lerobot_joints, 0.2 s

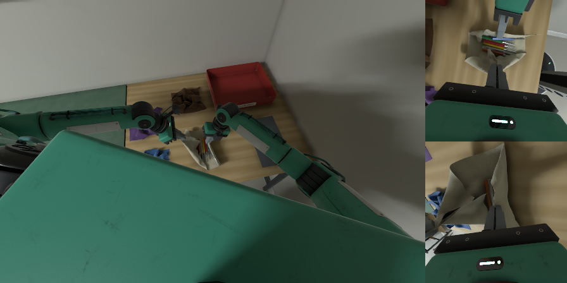R joints 41 2 -70 78 57 -79 34, 467 158 73, -18 33 -92, 46 -80 -38, 2. L joints 19 70 -54 126 59 -48 -10, 413 257 147, 24 -43 -87, -87 -49 0, 2. Torso joints 788. Base. Head 18 62. Camera 116 23 779, 44 14 -88, 31 -95 0
{"right_j1.pos": 40.9, "right_j2.pos": 2.1, "right_j3.pos": -69.8, "right_j4.pos": 77.8, "right_j5.pos": 56.7, "right_j6.pos": -78.6, "right_j7.pos": 34.2, "right_grip.pos": 1, "left_j1.pos": 19.5, "left_j2.pos": 69.7, "left_j3.pos": -54.0, "left_j4.pos": 126.1, "left_j5.pos": 58.8, "left_j6.pos": -47.8, "left_j7.pos": -9.7, "left_grip.pos": 2, "t1.pos": 787.5, "forward.pos": 0.0, "left.pos": 0.0, "turn_left.pos": 0.0, "pan.pos": 18.0, "tilt.pos": 62.0}

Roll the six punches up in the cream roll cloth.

{"right_j1.pos": 40.6, "right_j2.pos": 3.0, "right_j3.pos": -69.1, "right_j4.pos": 77.9, "right_j5.pos": 57.6, "right_j6.pos": -78.1, "right_j7.pos": 33.0, "right_grip.pos": 1, "left_j1.pos": 18.9, "left_j2.pos": 70.0, "left_j3.pos": -54.2, "left_j4.pos": 125.6, "left_j5.pos": 58.7, "left_j6.pos": -47.0, "left_j7.pos": -10.1, "left_grip.pos": 1, "t1.pos": 787.6, "forward.pos": 0.0, "left.pos": 0.0, "turn_left.pos": 0.0, "pan.pos": 17.9, "tilt.pos": 62.0}
